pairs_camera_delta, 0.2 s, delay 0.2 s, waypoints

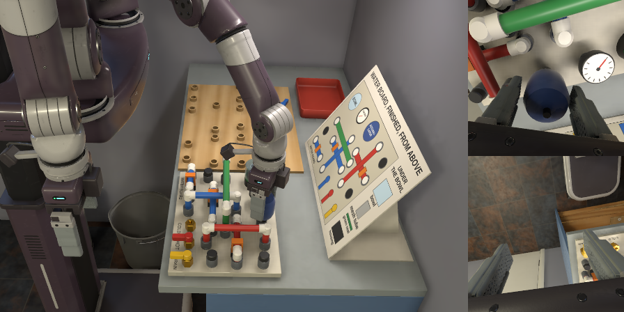R -253 113 767, -4 77 63, -1 -63 77, 94. L 66 107 1043, -4 77 64, 42 -57 70, 63. Base. Camera 828, 4 -77 -63

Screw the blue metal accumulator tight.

R: position x=+0 y=-1 z=+0 rotation rx=-0.1 ry=+0.0 rz=+0.0 | L: position x=+0 y=+0 z=+0 rotation rx=+2.1 ry=-41.1 rz=-34.4 | base forward=+0 left=+0 turn_left=+0.0
